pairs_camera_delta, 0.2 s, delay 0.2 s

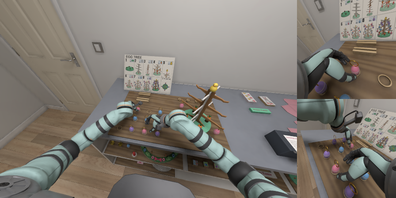R 3 158 565, -46 75 48, -33 -64 69, 40, tips 12 13 105, 20 65 106, 6 66 105. L -90 63 694, 42 41 81, 57 57 -59, 40, tips 13 -13 105, 20 -65 105, 6 -66 105. Base. Head 10 41. Camera 584, -1 -71 -70

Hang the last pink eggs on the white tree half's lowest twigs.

R: position x=-15 y=+14 z=+16 rotation rx=+1.2 ry=-0.2 rz=+0.4 grip=+1 thumb thumb_x=+0 thumb_y=+0 thumb_z=+0 index index_x=+0 index_y=+0 index_z=+0 middle middle_x=+0 middle_y=+0 middle_z=+0 | L: position x=+0 y=+0 z=+0 grip=-1 thumb thumb_x=+0 thumb_y=+0 thumb_z=-1 index index_x=+0 index_y=+0 index_z=+0 | base forward=+0 left=+0 turn_left=+0.0
